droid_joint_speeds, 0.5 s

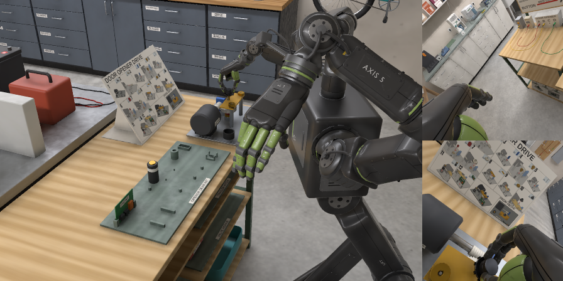R joints 115 126 -98 102 78 -69 1, 239 -652 152, 0 1 -100, 91 -42 0, 17, tips 15 31 124, 24 63 125, 6 64 125, -10 43 56, -22 42 51. L joints 28 130 19 104 111 -102 54, 269 415 509, 0 1 -100, -77 -64 -1, 96, tips 15 12 123, 21 -106 124, 4 -106 125, -13 -107 122, -28 -104 102. Torso joints 449. Base. Camera 385 1085 939, -3 -86 -51, -100 5 -1

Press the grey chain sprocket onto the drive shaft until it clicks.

[0.00, 0.01, -0.06, -0.01, -0.01, 0.06, -0.01, 0.98, 0.000, 0.000, 0.000, 0.000, 0.000, 0.000, 0.000, 0.000, 0.000, 0.000, 0.000, 0.000, 0.000, 0.000, 0.000, 0.00, 0.00, 0.00, 0.00, 0.00, 0.00, 0.00, 0.00, 0.000, 0.000, 0.000, 0.000, 0.000, 0.000, 0.000, 0.000, 0.000, 0.000, 0.000, 0.000, 0.000, 0.000, 0.000, 0.000, 0.000, 0.000, 0.000]
